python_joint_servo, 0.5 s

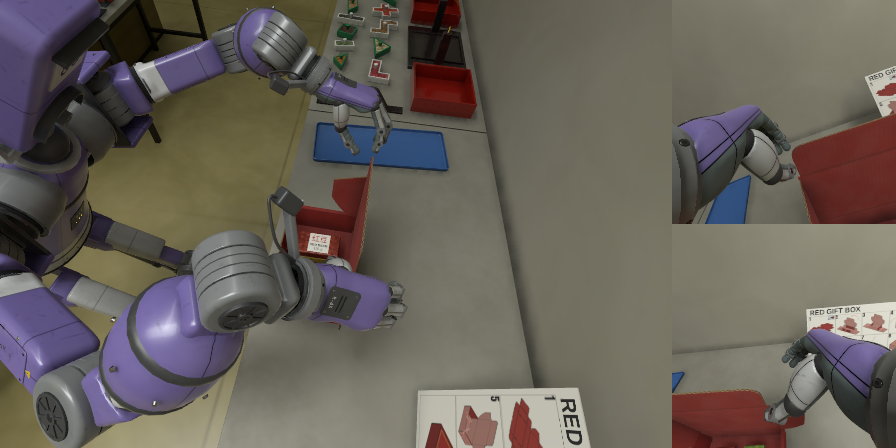R joints 122 31 -39 75 62 -89 63, 682 -146 1095, 11 60 -80, 95 -29 -9, 73, tips 15 2 125, 21 91 125, 4 91 126, -12 91 121. L joints 135 39 -68 95 59 -78 64, 660 120 1092, 32 -23 -92, -95 -12 -30, 22, tips 15 -28 124, 21 -64 125, 4 -67 125, -13 -68 122. Torso joints 280. Base. Camera 644 -351 1528, -3 55 -83, 99 14 6
right.servo_j([2.125, 0.542, -0.685, 1.317, 1.091, -1.561, 1.094])
right.gripper.move(0.073)
right.move_thumb(0.015, 0.002, 0.125)
right.move_index(0.021, 0.091, 0.125)
right.move_middle(0.004, 0.091, 0.126)
right.move_ring(-0.012, 0.091, 0.121)
left.servo_j([2.361, 0.687, -1.194, 1.650, 1.030, -1.362, 1.111])
left.gripper.move(0.022)
left.move_thumb(0.015, -0.028, 0.124)
left.move_index(0.021, -0.064, 0.125)
left.move_middle(0.004, -0.067, 0.125)
left.move_ring(-0.013, -0.068, 0.122)
torso.move(0.280)
base.move(0.000, 0.000, 0.000)

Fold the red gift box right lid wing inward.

right.servo_j([1.749, 0.623, -0.450, 1.254, 1.322, -1.182, 0.810])
right.gripper.move(0.074)
right.move_thumb(0.015, 0.002, 0.124)
right.move_index(0.021, 0.090, 0.125)
right.move_ring(-0.013, 0.091, 0.122)
left.servo_j([2.506, 0.394, -1.297, 1.360, 1.026, -1.454, 0.917])
left.gripper.move(0.025)
left.move_thumb(0.015, -0.027, 0.124)
left.move_index(0.021, -0.067, 0.125)
left.move_middle(0.003, -0.067, 0.125)
